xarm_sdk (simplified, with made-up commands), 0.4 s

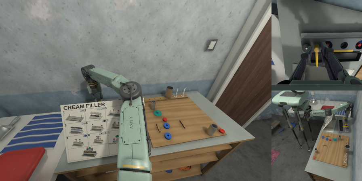R 845 184 889, 0 -4 -100, 17 -99 4, 26. Base. Head -9 34. Camera 244 -13 1361, 82 -12 -55, -15 -99 0
arm.set_servo_cartesian([844.9, 184.4, 888.9, 177.7, 0.5, 9.5])
arm.set_gripper_position(187)
base.move(0.0, 0.0, 0.0)
head.move(-8.6, 33.7)

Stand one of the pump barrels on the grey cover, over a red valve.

arm.set_servo_cartesian([845.0, 184.5, 902.0, 177.7, 0.5, 9.5])
base.move(0.0, -0.1, 0.0)
